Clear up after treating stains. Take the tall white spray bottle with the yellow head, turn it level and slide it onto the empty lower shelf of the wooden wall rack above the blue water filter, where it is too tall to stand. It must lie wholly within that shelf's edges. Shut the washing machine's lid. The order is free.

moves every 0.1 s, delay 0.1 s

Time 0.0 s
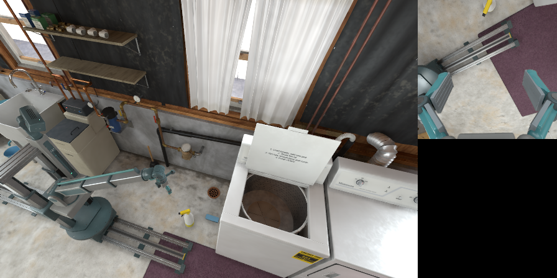C548 R423815417503600505573501432096e399768416

hold
B505500500
B518500500
B534500500
B544500500
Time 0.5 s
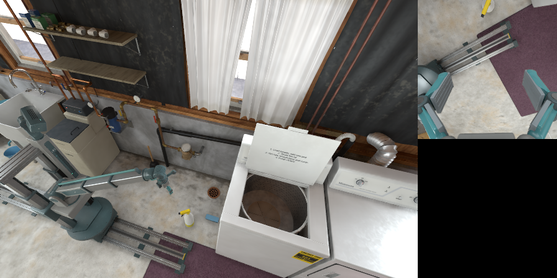C548 R427814416503600505573501432096e401768415

B542500500
B531500500
B514500500
hold
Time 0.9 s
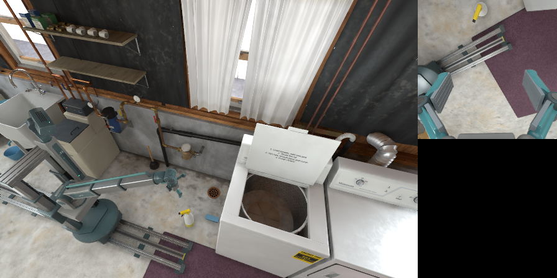C548 R443815411503600505573501432096e417768410

hold
hold
hold
hold
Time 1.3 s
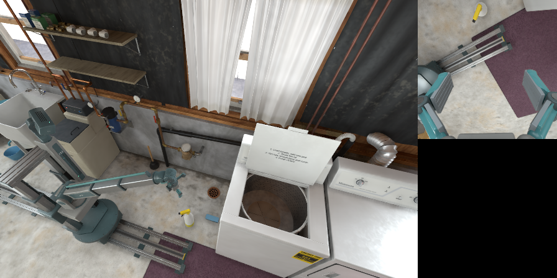C548 R442815411503600505573501432096e417768410

R501512503
R503526506
R505544511500502501500
R506555514499503501500
R506562516498505502500
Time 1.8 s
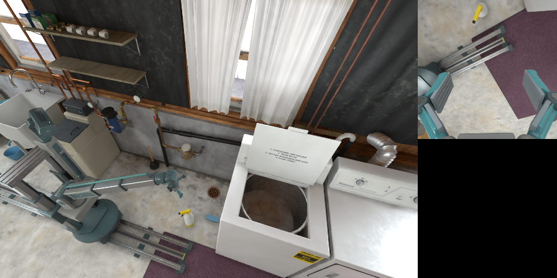C548 R443822413503600505573501431096e418774412

R507566516498506502500
R507567516498506502500
R507568517498507502500
R507568517498507503500
